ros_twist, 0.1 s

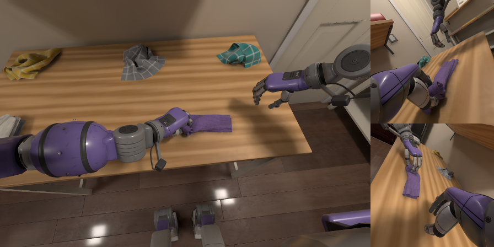R 412 -301 877, 0 0 -100, 53 84 0, 29, tips 15 25 124, 21 69 125, 4 69 125, -12 70 121. L 376 -26 820, 23 -26 -94, -61 71 -35, 9, tips 15 -33 124, 21 -57 126, 4 -56 125, -12 -51 122. Base. Head -6 63. Camera 146 -6 1301, 45 -4 -89, -10 -100 0

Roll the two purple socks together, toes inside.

right_twist: {linear: {x: 0.000, y: 0.000, z: 0.000}, angular: {x: 0.00, y: 0.00, z: 0.00}}
right_gripper: {position: 0.029}
right_thumb: {thumb_x: 0.000, thumb_y: 0.000, thumb_z: 0.000}
right_index: {index_x: 0.000, index_y: 0.000, index_z: 0.000}
right_middle: {middle_x: 0.000, middle_y: 0.000, middle_z: 0.000}
right_ring: {ring_x: 0.000, ring_y: 0.000, ring_z: 0.000}
left_twist: {linear: {x: 0.004, y: -0.005, z: 0.032}, angular: {x: 0.19, y: 0.12, z: -0.22}}
left_gripper: {position: 0.007}
left_thumb: {thumb_x: 0.000, thumb_y: 0.000, thumb_z: 0.000}
left_index: {index_x: 0.000, index_y: 0.000, index_z: 0.000}
left_middle: {middle_x: 0.000, middle_y: 0.000, middle_z: 0.000}
left_ring: {ring_x: 0.000, ring_y: 0.000, ring_z: 0.000}
cmd_vel: {linear: {x: 0.000, y: 0.000}, angular: {z: 0.00}}
head: {pan: 0.00, tilt: 0.00}
